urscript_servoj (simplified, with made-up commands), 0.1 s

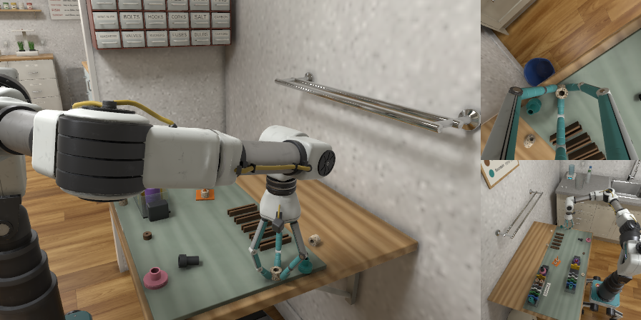R joints 113 69 -121 86 -83 75 80, 542 -434 806, 0 0 -100, -42 91 0, 19, tips 0 -15 198, 14 9 199, -14 8 199. Torso joints 269. Base. Camera 185 -972 1332, 41 83 -38, 90 -44 0
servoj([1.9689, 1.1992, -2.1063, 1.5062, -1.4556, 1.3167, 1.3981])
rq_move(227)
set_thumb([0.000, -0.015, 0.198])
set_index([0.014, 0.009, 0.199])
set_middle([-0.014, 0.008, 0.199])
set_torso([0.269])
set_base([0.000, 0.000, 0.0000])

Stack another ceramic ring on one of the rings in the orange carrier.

servoj([1.9777, 1.2006, -2.1025, 1.5098, -1.4549, 1.3284, 1.4003])
rq_move(249)
set_thumb([0.000, -0.002, 0.194])
set_index([-0.004, -0.002, 0.192])
set_middle([0.003, -0.002, 0.192])
set_base([0.000, 0.000, 0.0002])
